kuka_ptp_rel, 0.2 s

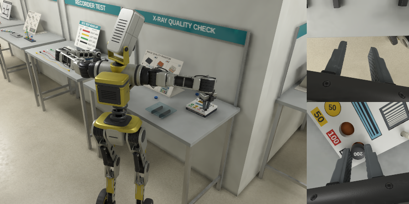R joints 79 99 -99 100 -87 65 135, 309 -519 61, 9 8 -99, 69 -72 0, 22. L joints 100 66 -111 98 -87 78 -12, 440 355 115, 0 0 -100, -69 -72 0, 38. Torso joints 472. Base. Camera -1293 -584 984, 84 23 -49, 27 -96 0

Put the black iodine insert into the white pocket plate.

R: PTP_REL {A1 -0.07, A2 -0.18, A3 -0.08, A4 -0.27, A5 0.05, A6 -0.14, A7 -0.11}
R: GRIP(0.0)
L: PTP_REL {A1 -0.02, A2 -0.02, A3 0.00, A4 -0.05, A5 0.01, A6 -0.01, A7 -0.03}
